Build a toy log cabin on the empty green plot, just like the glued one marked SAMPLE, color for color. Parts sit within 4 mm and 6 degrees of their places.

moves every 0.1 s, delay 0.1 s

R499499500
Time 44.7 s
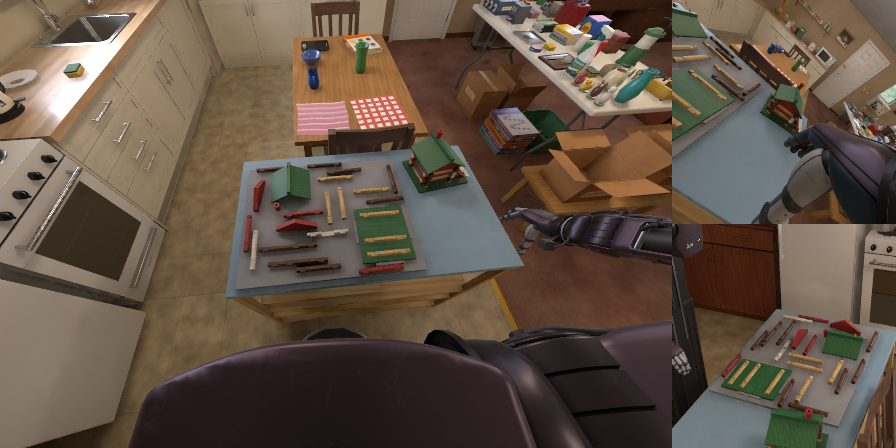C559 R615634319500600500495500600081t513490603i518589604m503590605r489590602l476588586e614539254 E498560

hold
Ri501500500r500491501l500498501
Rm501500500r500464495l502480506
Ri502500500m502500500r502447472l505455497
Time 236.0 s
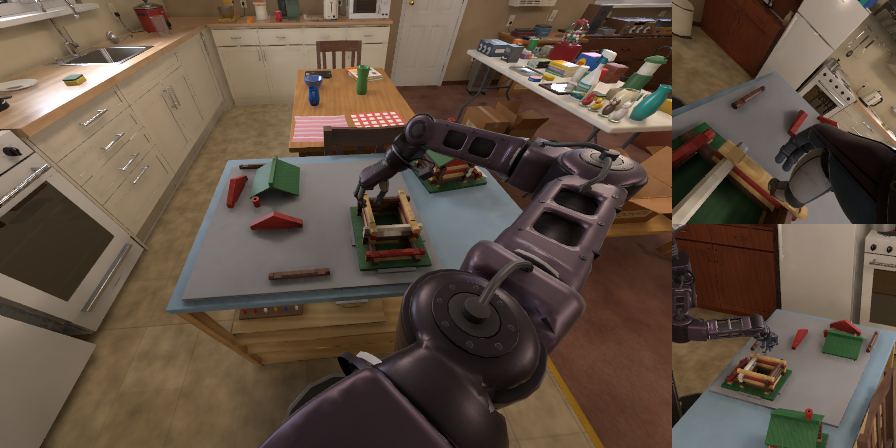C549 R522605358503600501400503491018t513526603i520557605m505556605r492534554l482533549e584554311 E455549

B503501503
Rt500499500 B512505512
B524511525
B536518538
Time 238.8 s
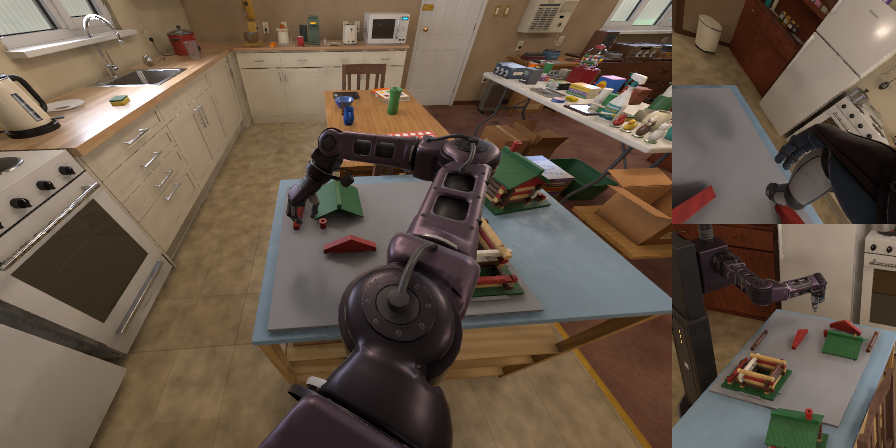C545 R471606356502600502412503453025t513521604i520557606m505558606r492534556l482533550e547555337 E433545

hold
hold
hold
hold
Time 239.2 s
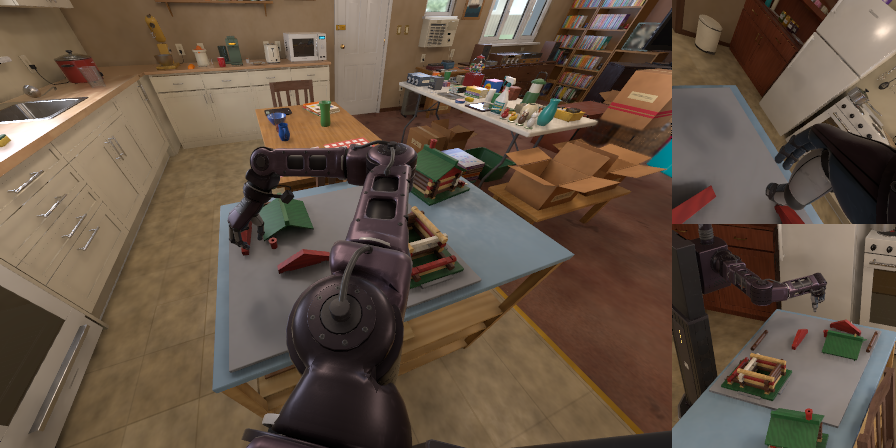C543 R446607347502600502423503436025t513521604i520557606m505558606r492534556l482533550e524556344 E421543

hold
hold
R497500507500502500500
R494500516500504500500
R492499522499510501500
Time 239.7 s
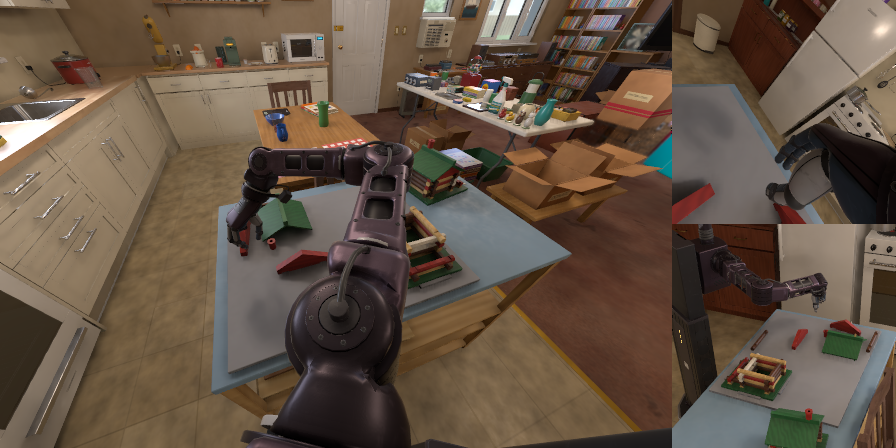C543 R445607349502600502422503437025t513521604i520557606m505558606r492534556l482533550e523556344 E420543

R491499524499515502500
R492500524499518502500
R493500522500519502500
R493500521500520502500
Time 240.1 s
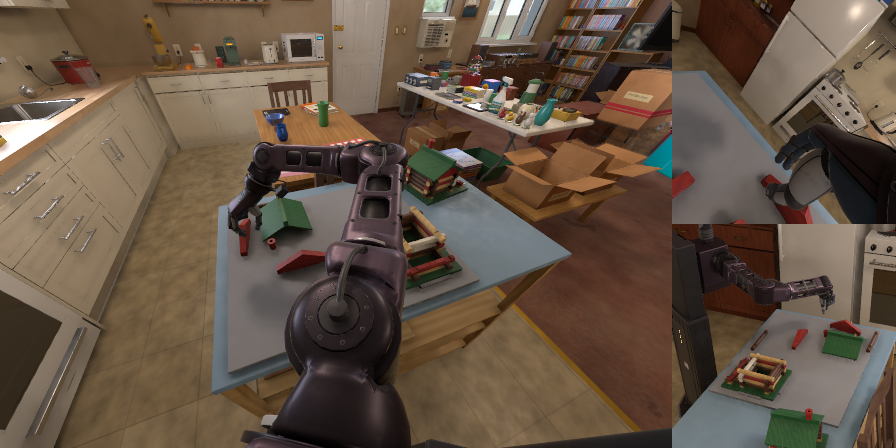C543 R441607359500600500411500455025t513521604i520557606m505558606r492534556l482533550e521556345 E420543

R493499521500519502500
R493499521500519502500
R493499521500519503500
R493500521500519503500
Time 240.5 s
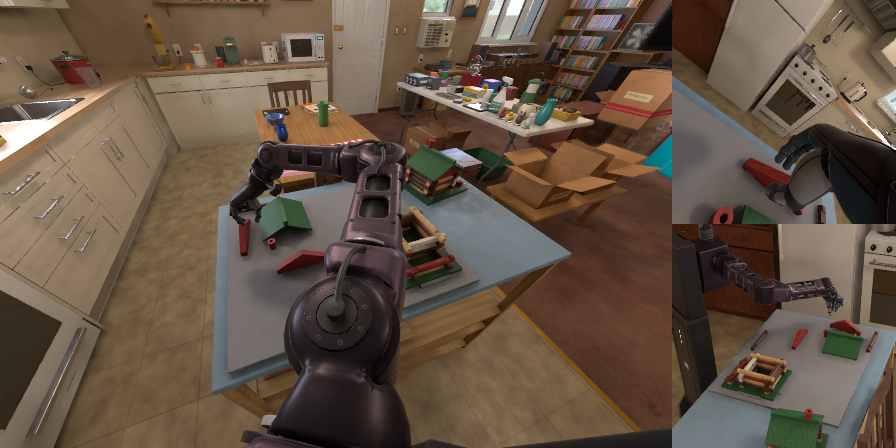C543 R438607368497600500402497481025t513521604i520557606m505558606r492534556l482533550e520556345 E420543

R492500521500520502500
R492499520500519502500
R492499520501519503500
R493500521501520503500
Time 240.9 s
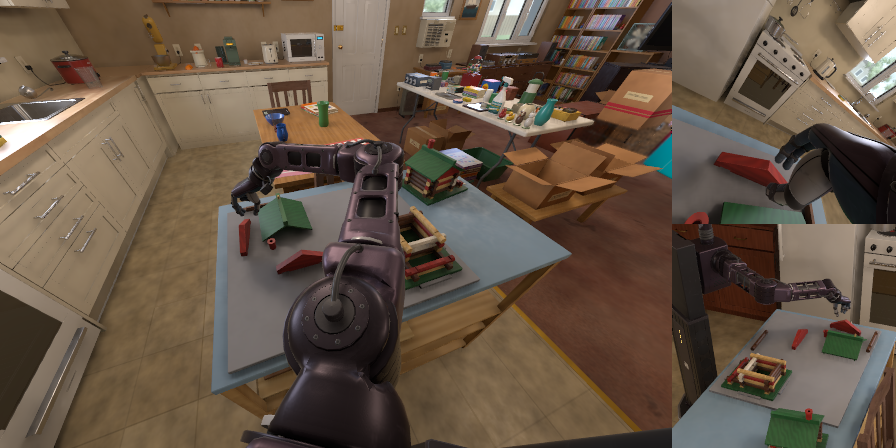C543 R435607377493600500401493508025t513521604i520557606m505558606r492534556l482533550e519556345 E420543

R493500521501520502500
R493500521501519502500
R492500521501519502500
R492500521502519503500
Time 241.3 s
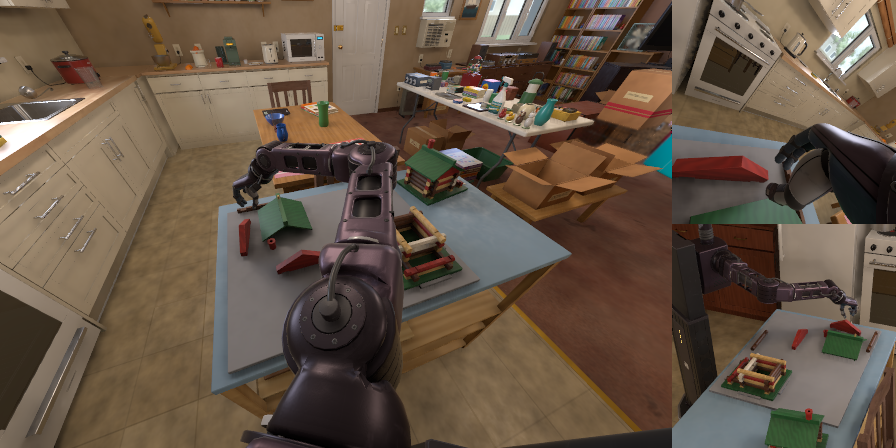C543 R432607386491600503407490536025t513521604i520557606m505558606r492534556l482533550e516556346 E420543

R493501520502519502500
R493502520502520502500
R492503520502520502500
R492504520502520502500
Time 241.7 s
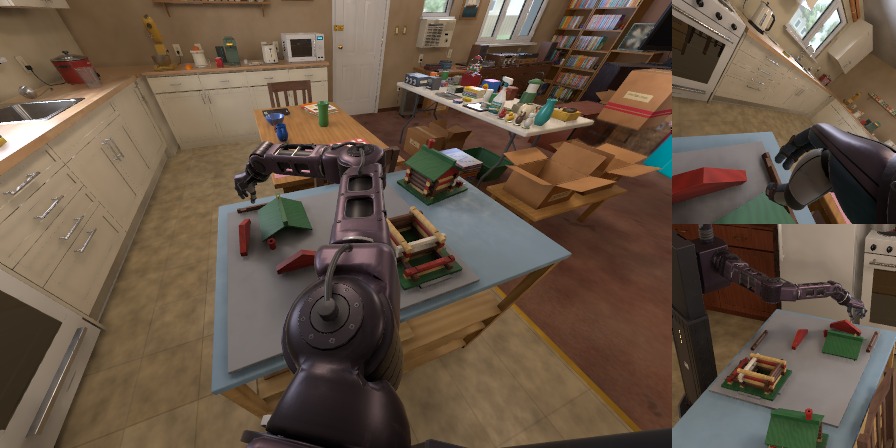C543 R429608395489599508421487559025t513521604i520557606m505558606r492534556l482533550e512558346 E420543

R492506519502519501500
R493507519502520501500
R493508519503520502500
R494510518503520501500
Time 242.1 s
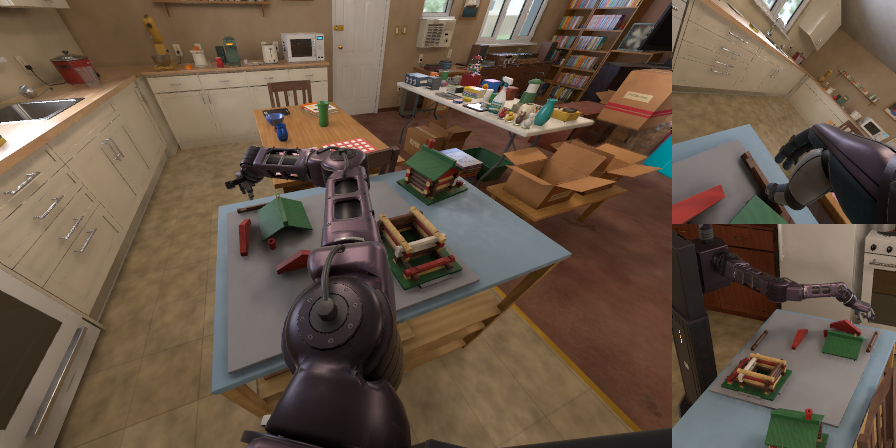C543 R426611404490599513440484579025t513521604i520557606m505558606r492534556l482533550e504560347 E420543

R494513517503519501500
R494519516502517501500
R495525514502514500500e469511496
R496524508501508500500
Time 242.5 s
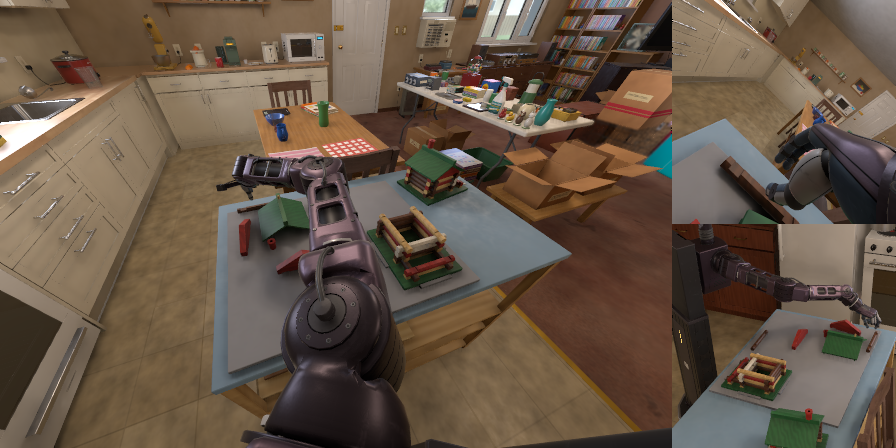C543 R424617412492598518462480591025t513521604i520557606m505558606r492534556l482533550e494564346 E420543

R498517503501503500500
R501510500
hold
hold
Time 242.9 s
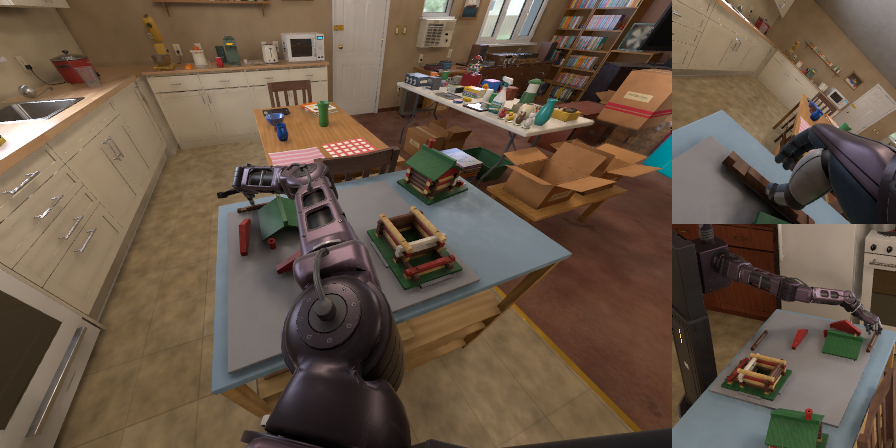C543 R423624414493598519467480592025t513521604i520557606m505558606r492534556l482533550e487567345 E420543

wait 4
R501498498
hold
hold
hold
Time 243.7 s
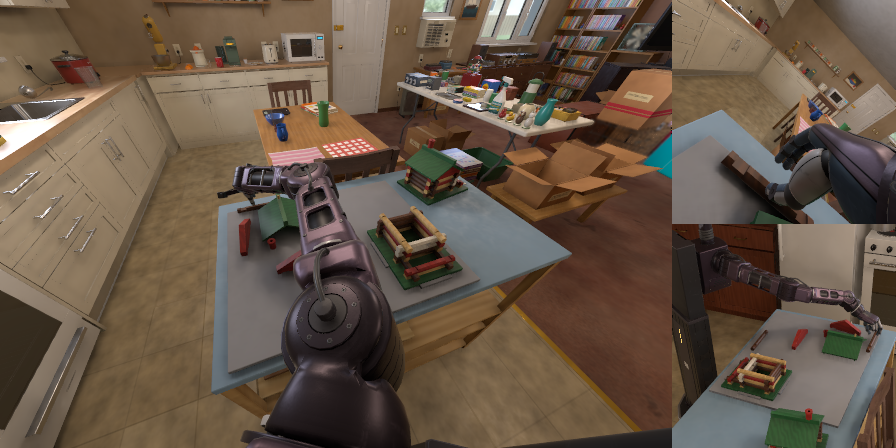C543 R423623414493598519467480592025t513521604i520557606m505558606r492534556l482533550e488567345 E420543

R500504499
R500508500
R500513500
R500516500501501500500
R499515499
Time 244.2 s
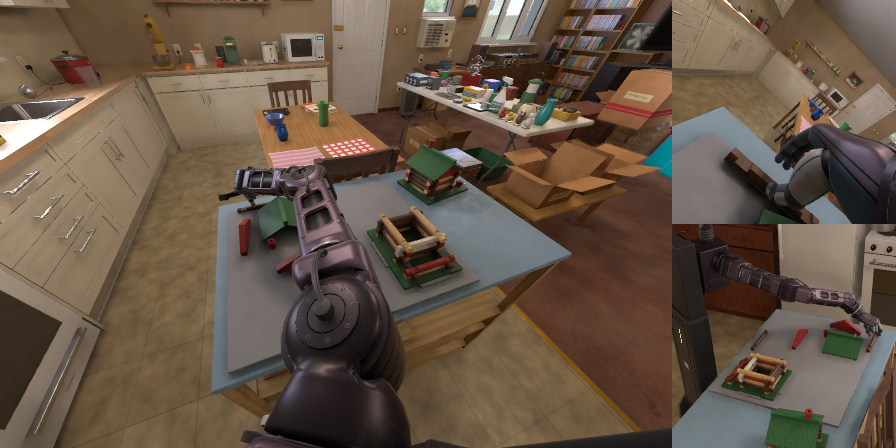C543 R423627414493598519467480592025t513521604i520557606m505558606r492534556l482533550e486568345 E420543

R500511498
R501505498
hold
R500500499
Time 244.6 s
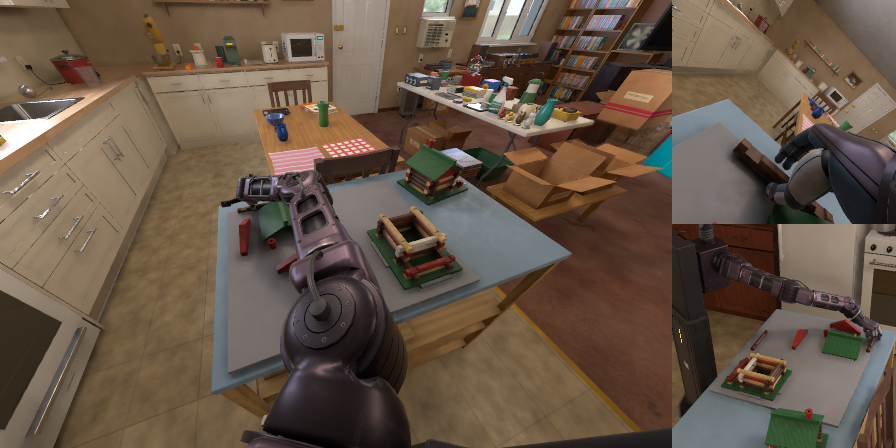C543 R423632414493598520467479592025t513521604i520557606m505558606r492534556l482533550e484571344 E420543

Rt500505500i500493499m500494499
hold
Rt500505500i500494500m500494500
Rt500499500i500501500m500495500
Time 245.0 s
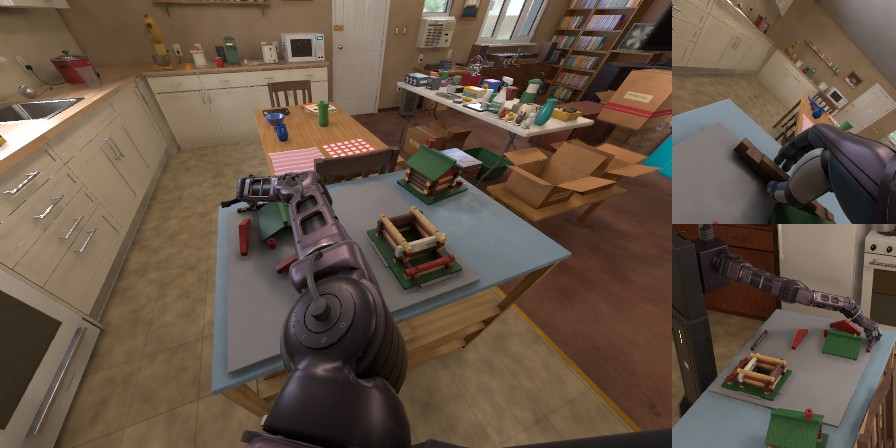C543 R423632414493598520467479592017t513524604i520553605m505554605r492534556l482533550e484571344 E420543

Rt500503499i500499499m500500499
Rt501508497i499496498m500498498r500500498l500500498
Rt501514496i499494498m500496497l501500498
Ri499494498m500495498r500500497l501500498
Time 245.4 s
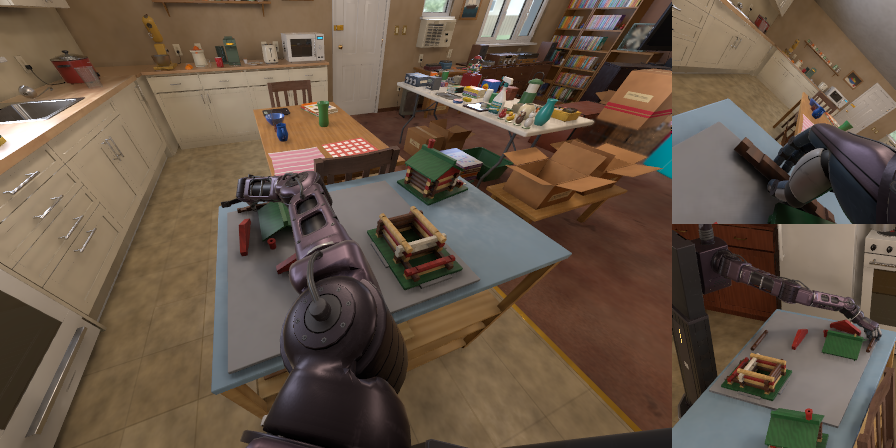C543 R423632414493598520467479592014t513525604i520552605m505552605r492534554l482533549e484571344 E420543

R501497498l501500498
R501491498i499493498m500495498r500500498
R500482498r500500498l500500498
R499471497500498500500r500500498l500500498
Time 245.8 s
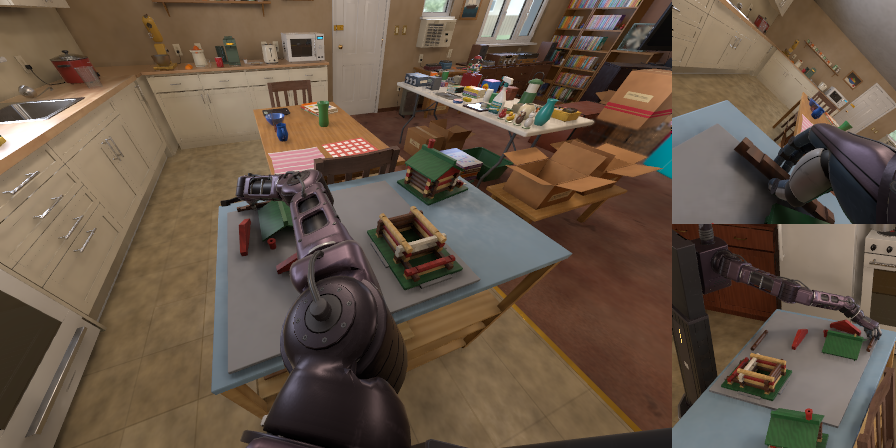C543 R423630414493598520467479592014t513526604i520552605m505552605r492534552l483533547e485570344 E420543

R499462495500496500500
R496456488500494500500r500500498l500501498
R492454480500492500500
R487460470499491500500
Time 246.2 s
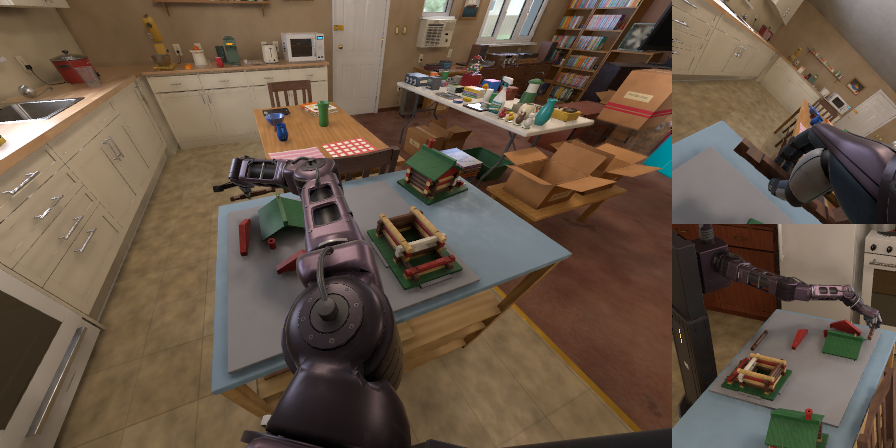C543 R422614411492598520462479590014t512526604i520552605m505552605r492534550l482534545e490564346 E420543

R482470462499490500500i499494498r500501498l500501499
R479482456500490500500
R477491453500490500500
R477498451500490500500
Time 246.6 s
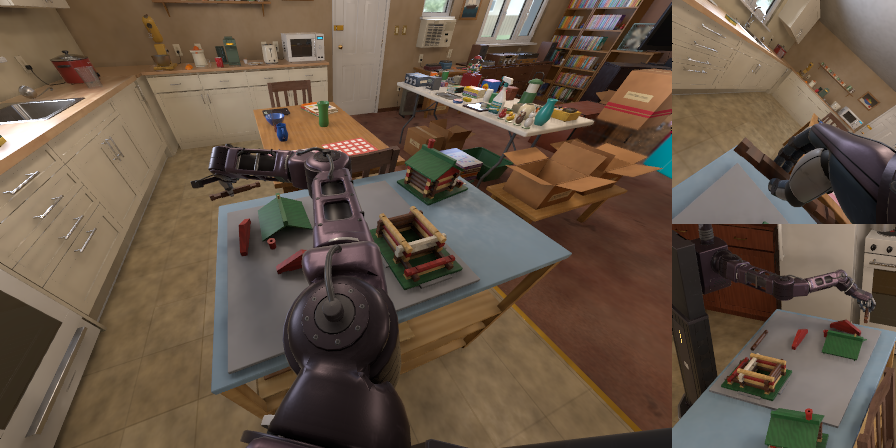C543 R414603396489598518450479584014t512526604i520552605m505552605r492534548l482535543e496561347 E420543

R477500451499490500500e494499500
R479500456499492500500t502511497r500501499l500500499e493499499
R483499462499494500500e492500499
R487500471500496500500e492499500
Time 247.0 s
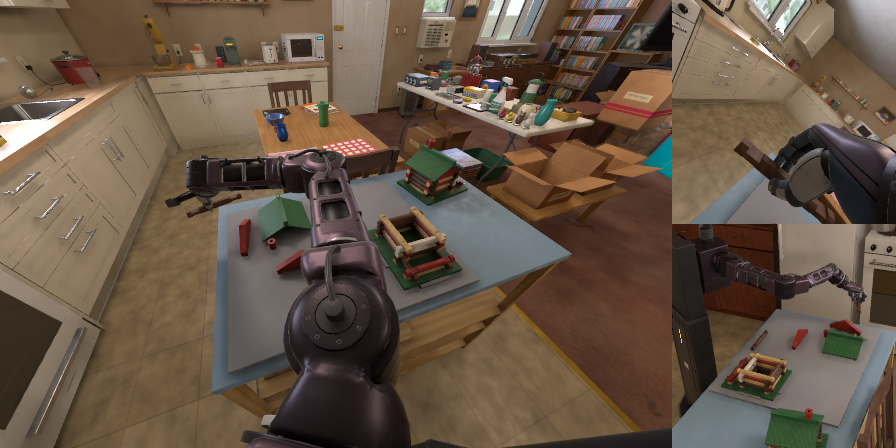C543 R405604377487598517440479577014t513526604i520552605m505552605r492535547l482535543e494561347 E420543

R492500481e494500499
R496499491500499500500
hold
hold
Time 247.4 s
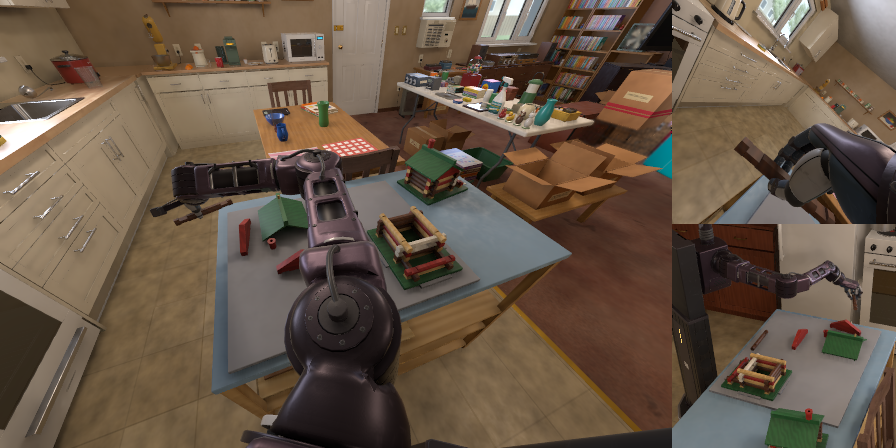C543 R402603371487598516438479575014t513526604i520552605m505552604r492535547l482535542e491561346 E420543

hold
B496498494
B488495482
R502499499 B480491469
B472488457
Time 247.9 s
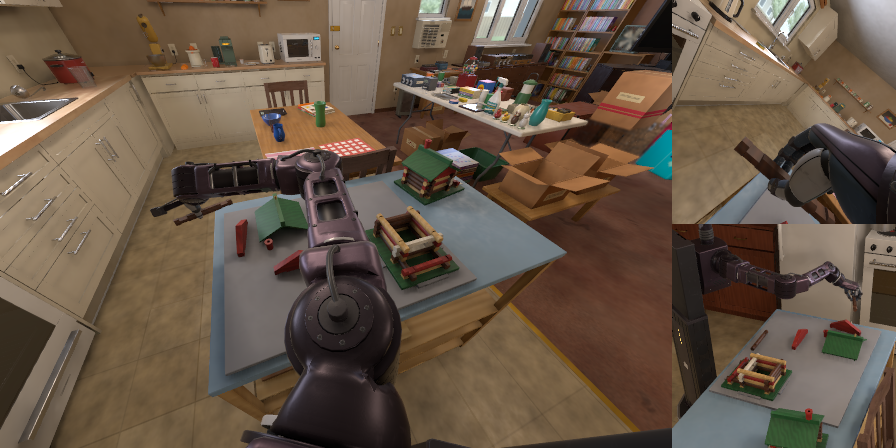C542 R403604371487598516438479575014t513526604i520552605m505552604r492535547l482535542e493560347 E420543

B465486448
B459484439
B454482431
B450481426
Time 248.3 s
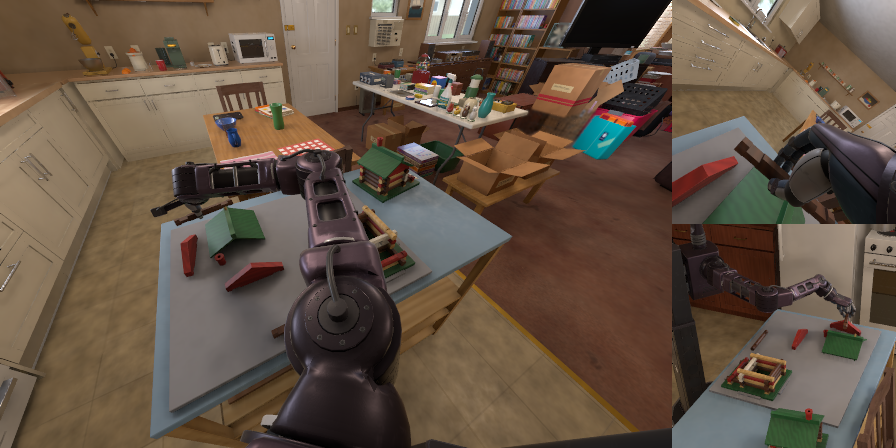C543 R403603371487598516438479575014t513526604i520552605m505552604r492535547l482535542e492561346 E420543

B448480422
B448480422
B449480424
B451481427
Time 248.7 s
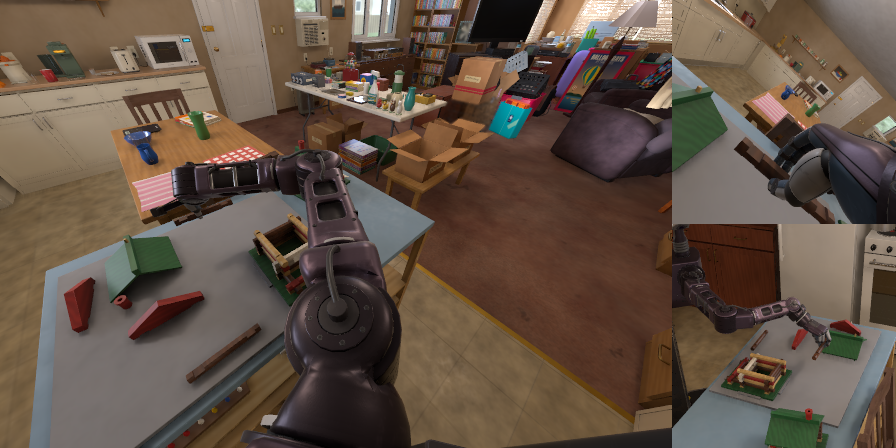C543 R402603370487598516438479575014t513526604i520552605m505552604r492535547l482535542e491561346 E420543

B455483432
B460485440
B466486449
B474489460
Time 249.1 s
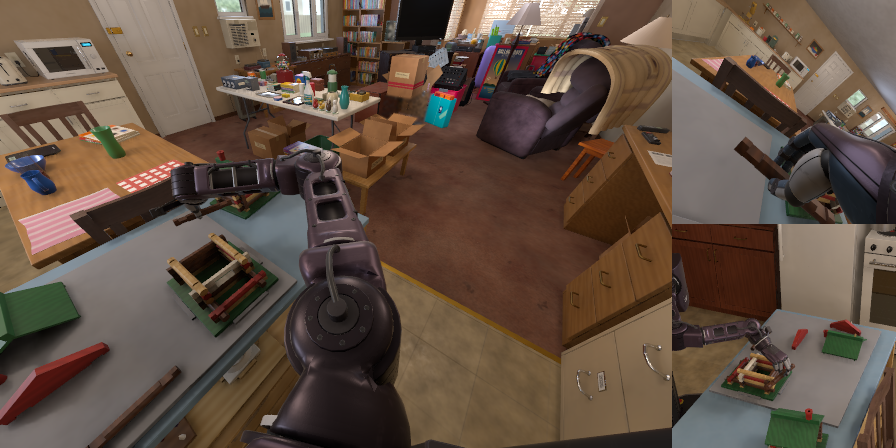C543 R402603370486598516438479575014t513526604i520552605m505552604r492535547l482535542e491561346 E420543

B482492472
B490496485
hold
hold
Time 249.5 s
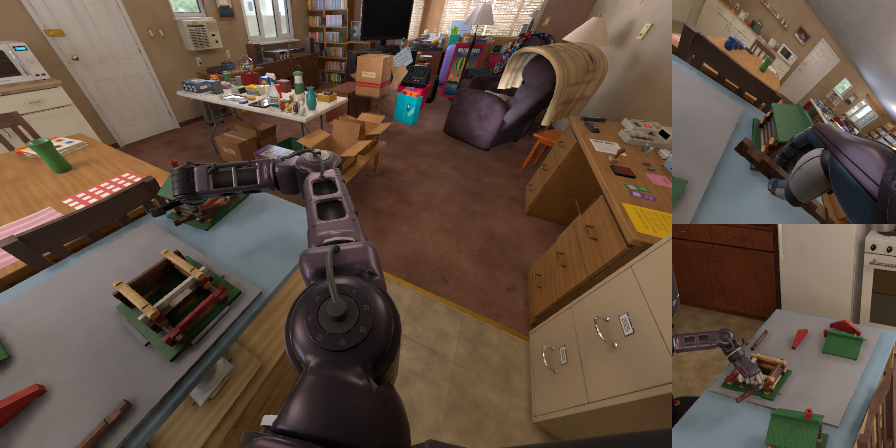C543 R402603370486598516438479575014t513526604i520552605m505552604r492535547l482535542e490561346 E420543

hold
hold
R502499500
hold
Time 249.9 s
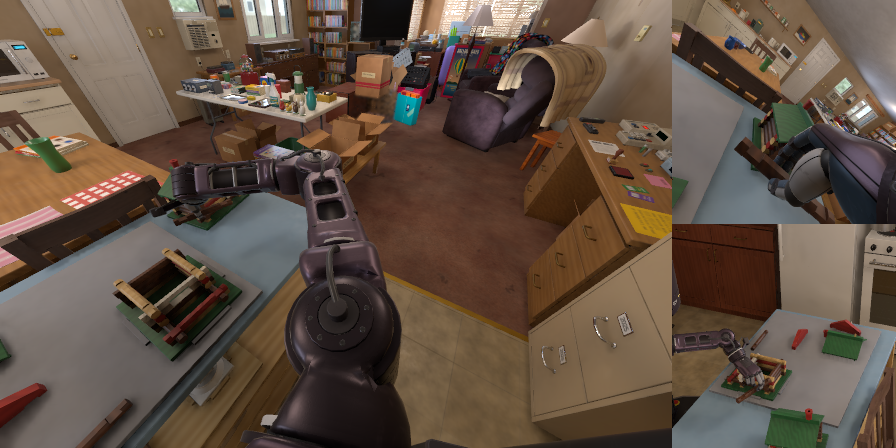C543 R402603371487598516438479575014t513526604i520552605m505552604r492535547l482535542e491561346 E420543

hold
hold
E508501
E532502
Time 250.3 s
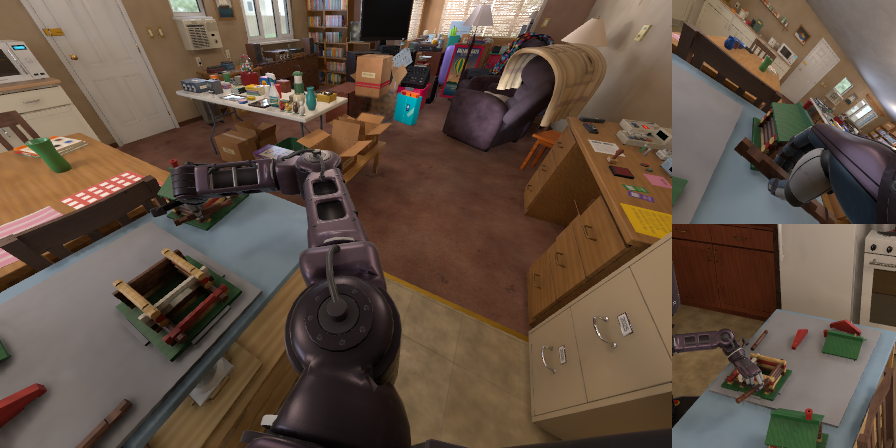C543 R403603371487598516438479576014t513526604i520552605m505552604r492535547l482535542e491561346 E420543

E565505
E596507
E614508
E612507
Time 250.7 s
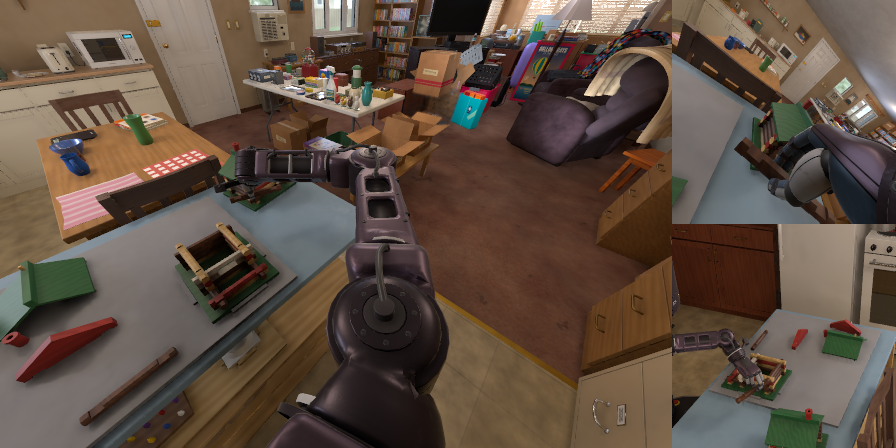C544 R445603392492598519461479590014t513526604i520552605m505552604r492535547l482535542e523560344 E436544

E590506
Rt500511497i500494498r499501500 E555504
hold
hold
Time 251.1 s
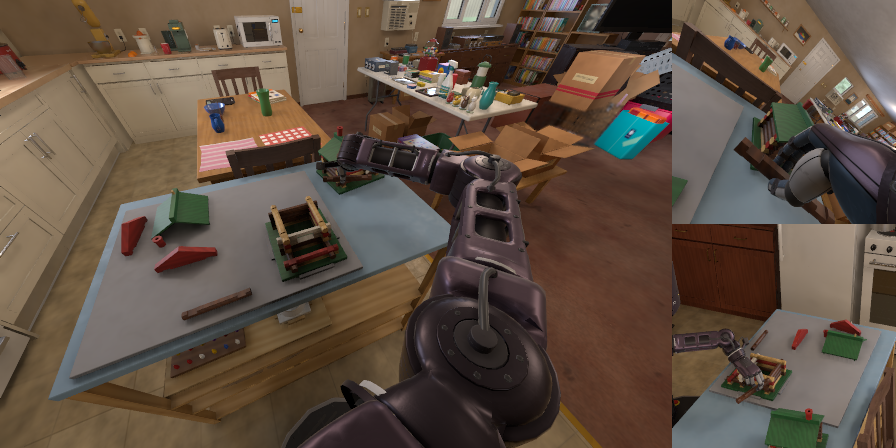C545 R506602401499598521495479598014t512526604i520551605m505552605r491536547l482535542e563560328 E457545

hold
hold
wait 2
R493499495500499500500
R484499491500498500500
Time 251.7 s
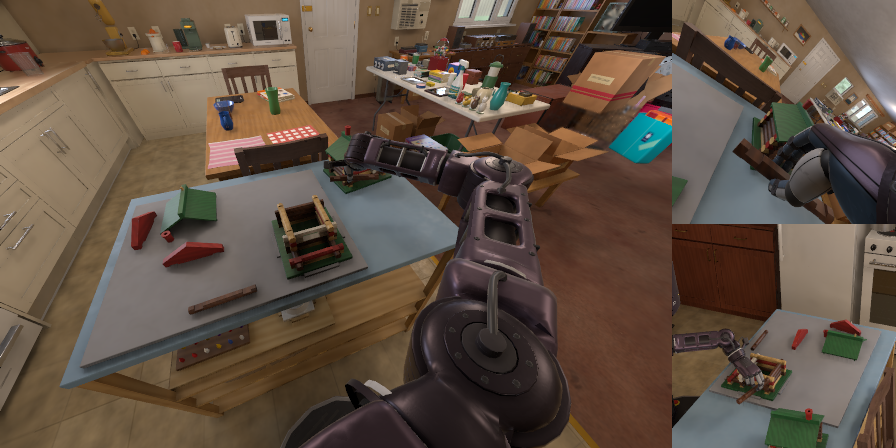C545 R509602401499598521497479598014t512526604i521551605m505552605r491536547l481535542e564560327 E458545

R470499485500494500500t502512496m499495498
R459500480500490500500
R453500476500488500500
R451499475500487500500
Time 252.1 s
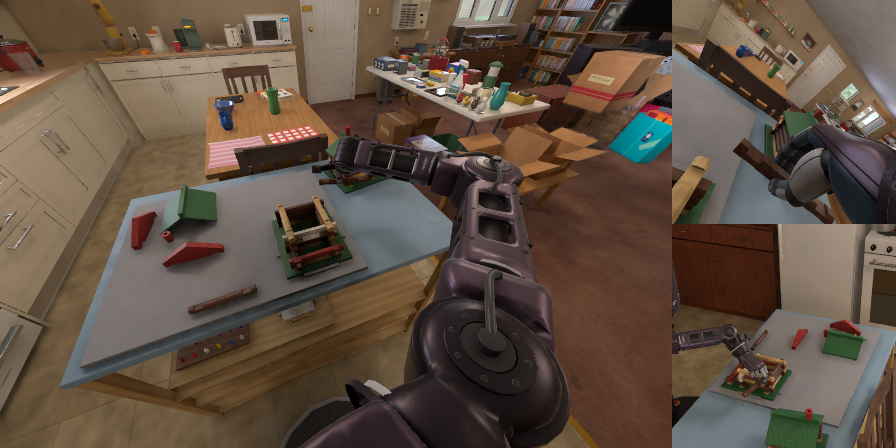C545 R498602396498598521489479597013t512526604i521551605m505552605r491536547l481535542e561560329 E458545

R451499475500487500500
R451501475500487500500e478500509
R456505477500489500500
R464508481500491500500
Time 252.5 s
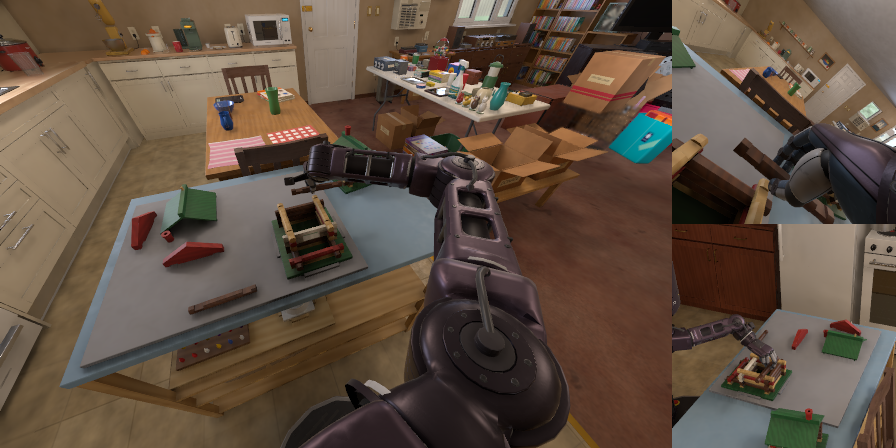C545 R478603386494598520472479594013t512526604i521551605m505552605r491536547l481535542e552561333 E458545

R477512487
R488512493500498500500
R496508497t502511497
hold
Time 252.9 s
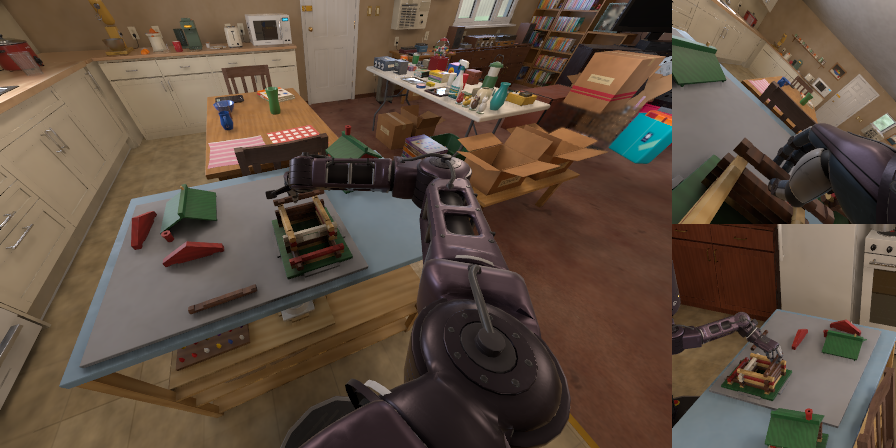C545 R467607380493598519464479591013t512526604i521551605m505552605r491536547l481535542e546563335 E458545

hold
hold
R499503499498501500500
R499507499496502500500
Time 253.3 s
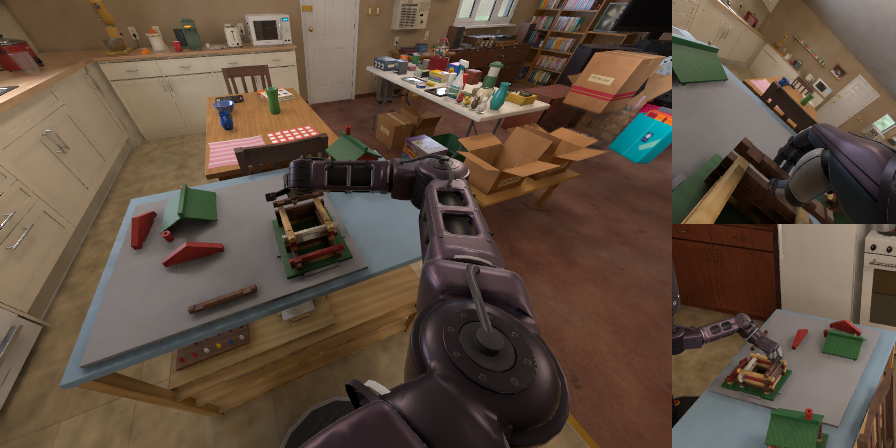C545 R467608380493598519464480591014t513526604i521551605m505552604r491536547l481535542e545564335 E458545

R499508499
R499506499
R500504499
R500503498
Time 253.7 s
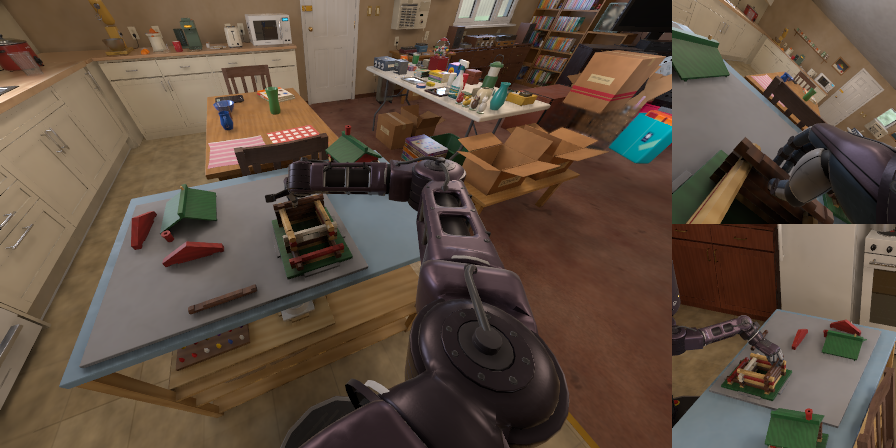C545 R467611380493599516465483592014t513526604i521551605m505552604r491536547l481535542e544565335 E458545

hold
R500501499
hold
hold
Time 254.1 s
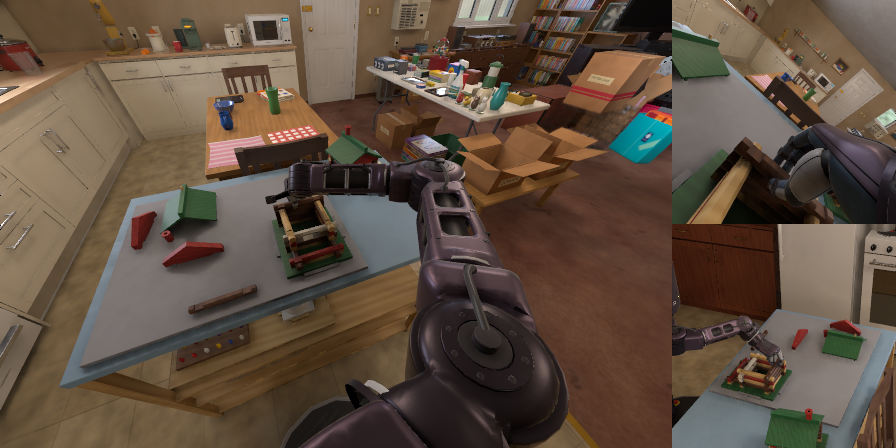C545 R467611380493598516465483592013t513526604i521551605m505552604r491536547l481535542e544565335 E458545

R500498499
R500497499
R500497499503501499500
R499499499505501498500
R499501499504501498500
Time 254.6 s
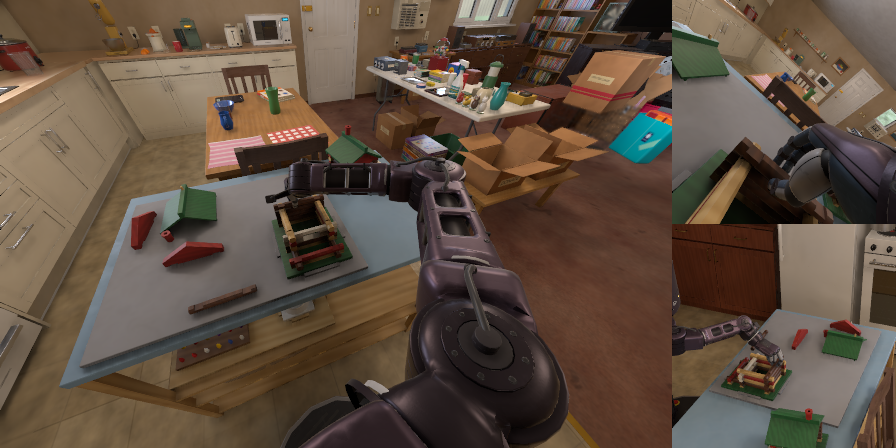C545 R467611380493598517466482592014t513526604i521551605m505552604r491536547l481535542e544565335 E458545

R500502499
R500502499501500500500
R500502499
R500502498
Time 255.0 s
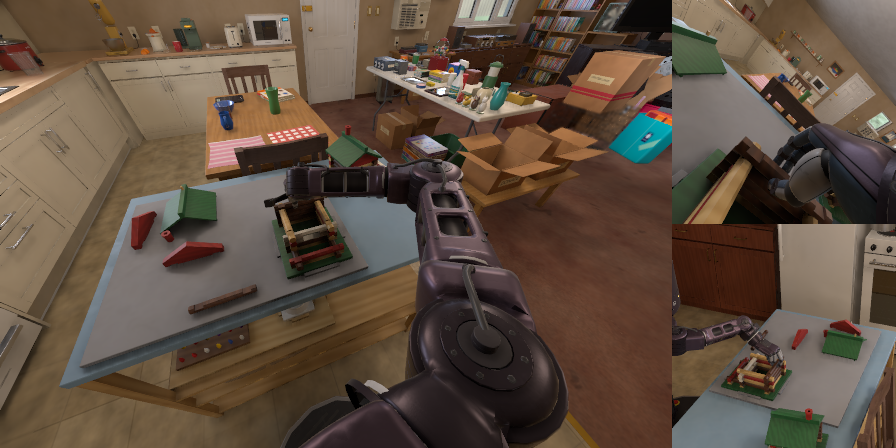C545 R467612380495598521466479592014t513526604i521551605m505552604r491536547l481535542e544566335 E458545

hold
R500501499i498493498
hold
R500501499
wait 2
Rt501506499i500496499m500498499
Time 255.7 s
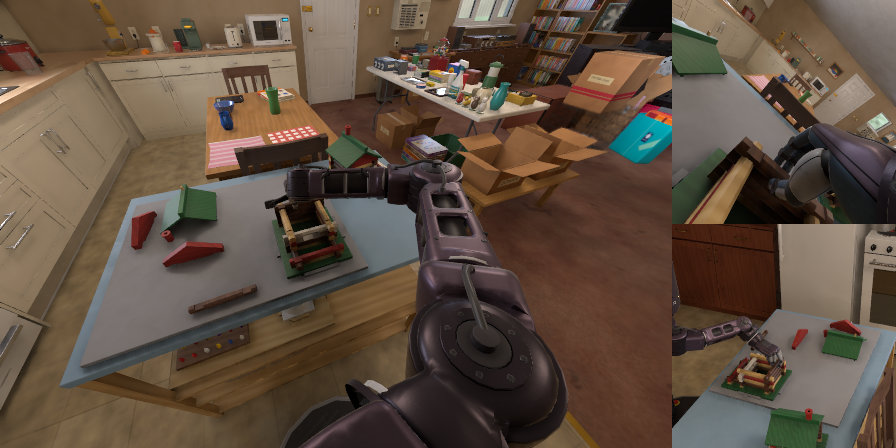C545 R467612380495598521466478592014t513525604i520552605m505552605r491536547l481535542e544566335 E458545

Rt500499500i500499500m500499500
Rt500498500i500502500m500502500
Rt500496500i500504500m500504500
Ri500504500m500504500
Ri500503500
Ri500503500m500502500r500500501l500500501
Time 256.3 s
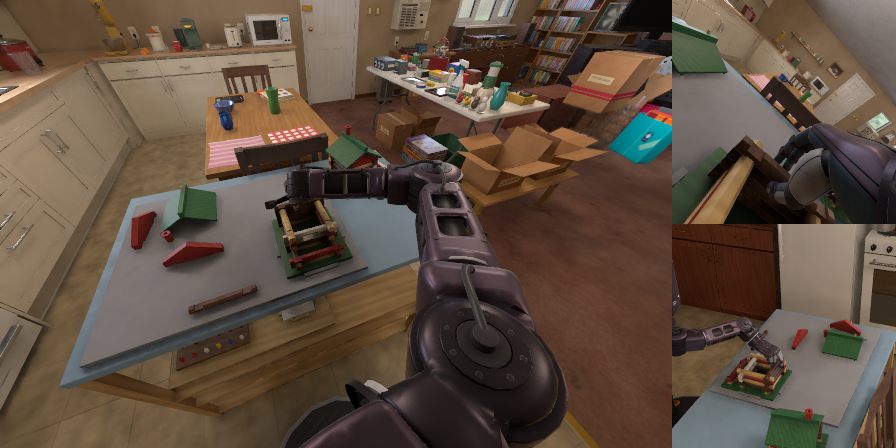C545 R467613380495598521466479592022t513521604i520556605m505556605r491536547l481535542e544566335 E458545

Rt500499500r500498505l501498504
R500495499m501501500r500499504l500499503
R500487499t500499500r500499506l501499505
R496481493
R490479481m500501500r501499503l501499503
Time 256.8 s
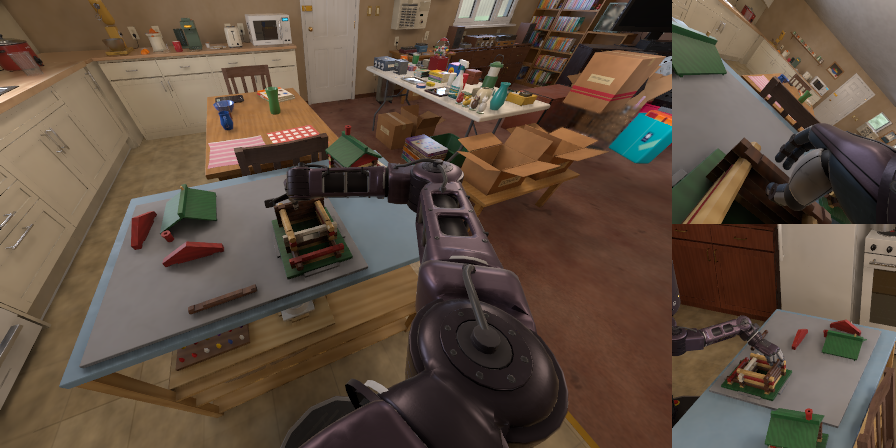C545 R467611380495598521466479592025t513521604i520558605m505558605r491535552l482533547e544565335 E458545

R482481468498500500500e490492503
R477488458496500499500r500500501l500500501e481485505
R474494453496499499500e475479506
R473498452496499499500e470474505
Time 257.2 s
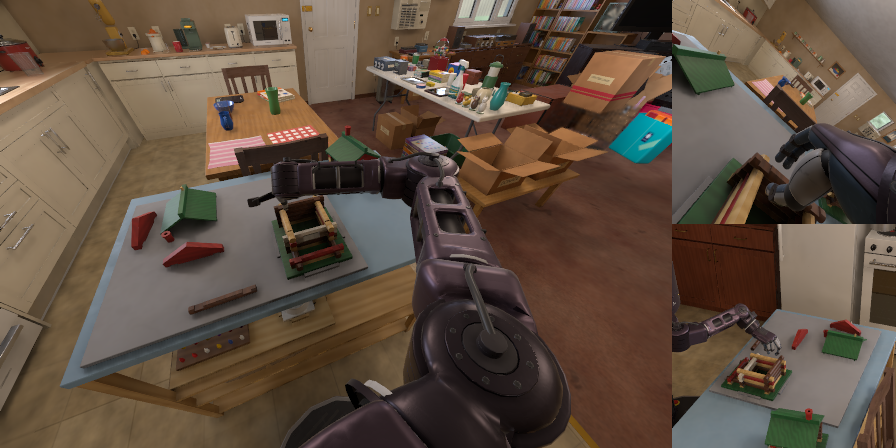C545 R461604369495598519466481592026t513520604i520558605m505559605r492534555l482533550e539562336 E458545

R473498452495499499500
R473499452495500498500e458459499
R474502452495500498500e455460495
R474500453495500498500e454466491
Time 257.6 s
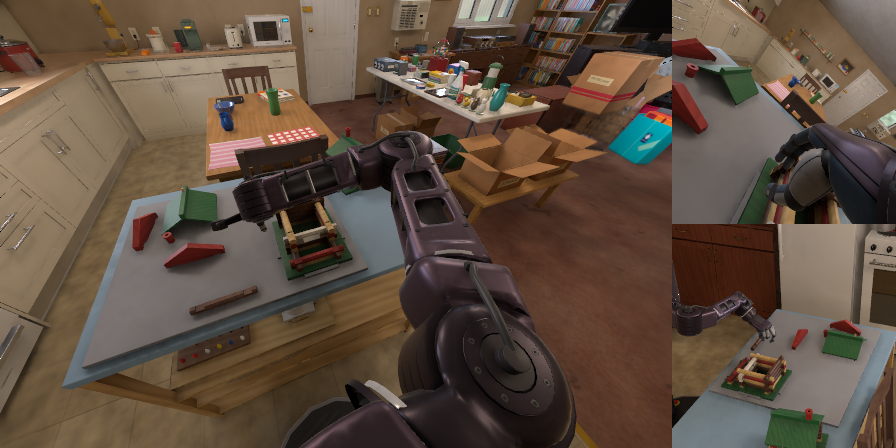C545 R450605349496599512465487593026t513520604i520558605m505559605r492534555l482533550e525550338 E458545

R474504453495499499500e454473488
R474508452495499499500e452474484
R475514454495499499500e450479480
R476521457495499498500e449485476
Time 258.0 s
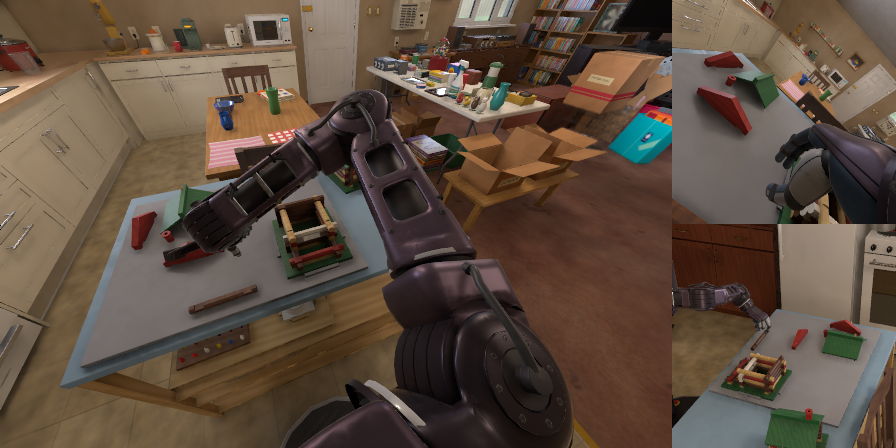C545 R440606330498600506464493593026t513520604i520558605m505559605r492534555l482533550e506537333 E458545

R480528465496500499500e456496479
R486532475497500499500e467511486
R492530484
R497523493
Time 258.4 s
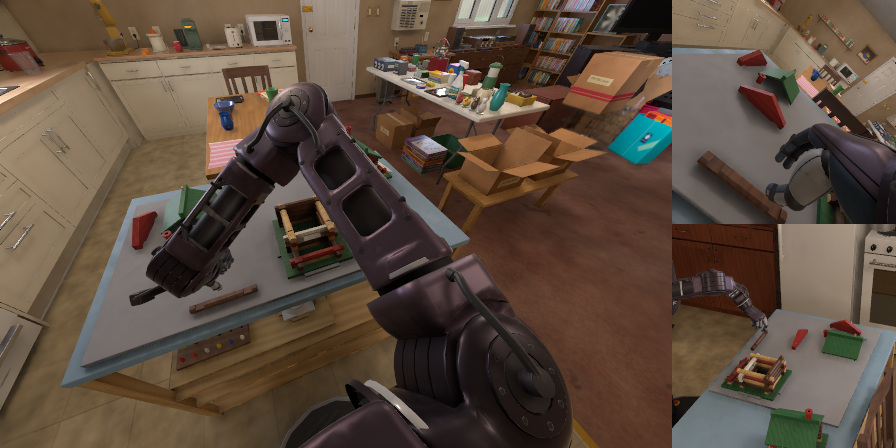C545 R432617316500600501464499593026t513520604i520558605m505559605r492534555l482533550e488535325 E458545

R499514497
hold
hold
hold
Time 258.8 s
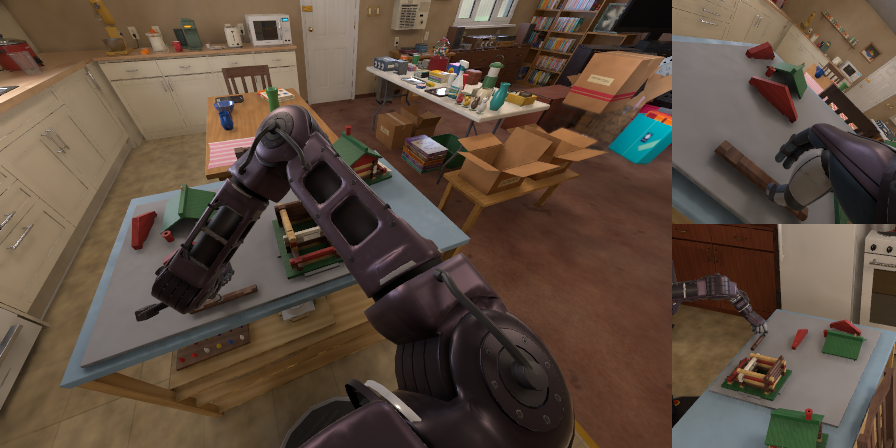C545 R431623314500600500463500593026t513520604i520558605m505559605r492534555l482533550e485540324 E458545

R500503498500499500500
R500508498500498500500
R500513498500498501500
R500515498500498501500
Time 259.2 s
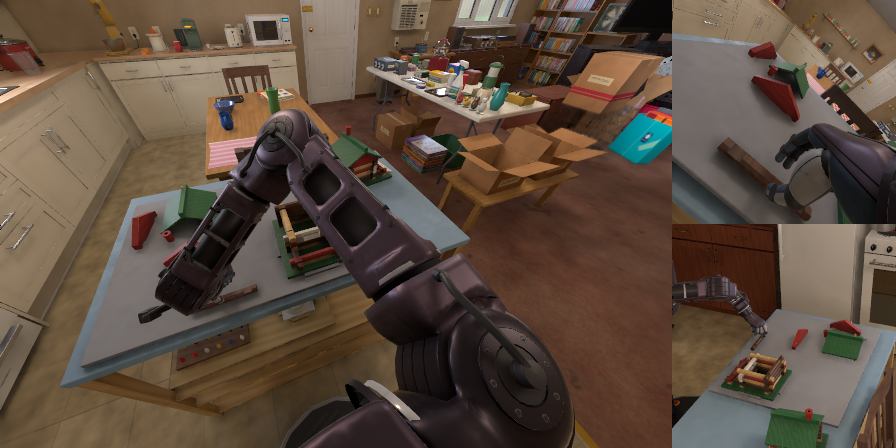C545 R431625314500600500462500592026t513520604i520558605m505559605r492534555l482533550e485541324 E458545

R500515499
R500511499
R500506499
R500502498
